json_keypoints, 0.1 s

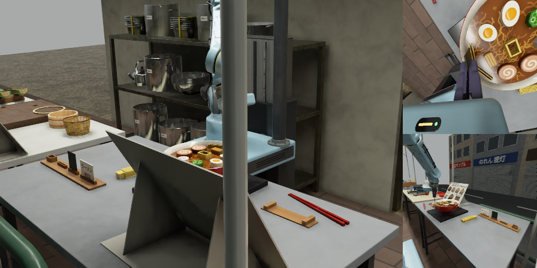R 394 375 173, 11 33 -94, 95 -31 0, 1. Base. Camera 1310 1266 540, -64 -71 -29, -74 67 -3
{"arm": {"points": [380.8, 335.6, 286.0, 383.9, 378.2, 173.3, 404.2, 371.6, 173.4]}, "base": [0.0, 0.0, 0.000]}

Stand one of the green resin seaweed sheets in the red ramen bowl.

{"arm": {"points": [380.9, 335.5, 281.9, 384.4, 378.0, 169.3, 403.7, 371.8, 169.4]}, "base": [0.1, 0.3, 0.000]}
